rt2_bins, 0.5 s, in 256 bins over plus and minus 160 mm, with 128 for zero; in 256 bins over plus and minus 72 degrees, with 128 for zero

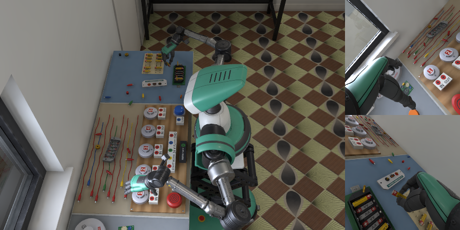R 318 -611 93, 3 23 -97, 85 51 14, 2, tips 15 35 124, 16 59 125, 7 45 63, -10 42 56, -22 42 51. L 359 375 245, 0 0 -100, -97 26 0, 96, tips 15 12 123, 21 -106 124, 4 -106 125, -13 -107 122, -28 -104 102. Base. Camera 144 1052 1563, 6 -64 -77, -100 -6 -4

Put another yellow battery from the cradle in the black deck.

0 94 148 128 133 127 190 254 128 128 128 128 128 128 128 128 128 128 128 128 128 128 128 128 128 128 128 128 128 0 128 128 128 128 128 128 128 128 128 128 128 128 128 128 128 128 128 128
